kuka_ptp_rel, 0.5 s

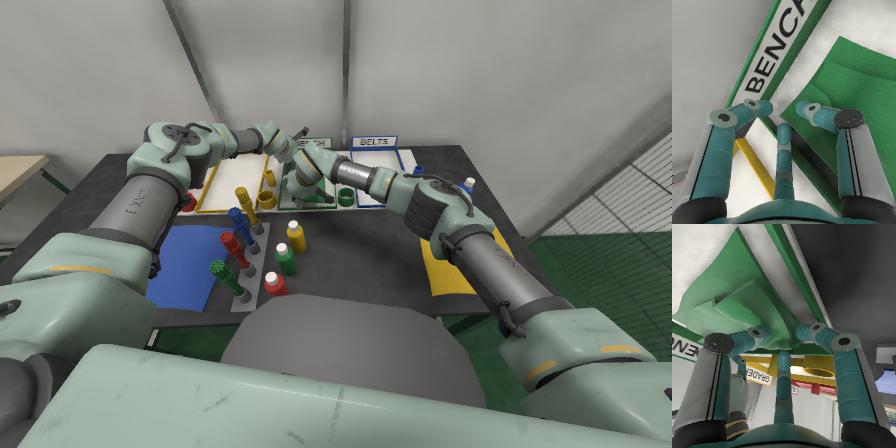R joints 74 -9 -85 60 -142 69 103, 604 210 861, 38 38 -85, -67 75 3, 33, tips 0 -24 147, 21 12 147, -21 12 147. L joints 87 22 -123 46 -110 29 -70, 809 277 864, 71 1 -71, -23 -94 -24, 26, tips 0 24 147, 21 -12 147, -14 -8 144. Torso joints 353. Base. Head 8 52. Camera 102 11 1380, 61 9 -79, 14 -99 0

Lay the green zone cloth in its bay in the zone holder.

R: PTP_REL {A1 2.07, A2 0.81, A3 0.13, A4 3.51, A5 -0.10, A6 2.69, A7 1.42}
R: GRIP(42.5)
R: SET_thumb({thumb_x 0.0, thumb_y -3.5, thumb_z -0.1})
R: SET_index({index_x 4.1, index_y 2.8, index_z 0.0})
R: SET_middle({middle_x -4.1, middle_y 2.9, middle_z 0.1})
L: PTP_REL {A1 3.49, A2 2.08, A3 -1.32, A4 5.95, A5 -3.77, A6 1.90, A7 4.34}
L: GRIP(51.8)
L: SET_thumb({thumb_x 0.0, thumb_y 5.4, thumb_z 0.3})
L: SET_index({index_x 5.6, index_y -3.7, index_z -0.1})
L: SET_middle({middle_x -12.9, middle_y -6.9, middle_z 0.4})
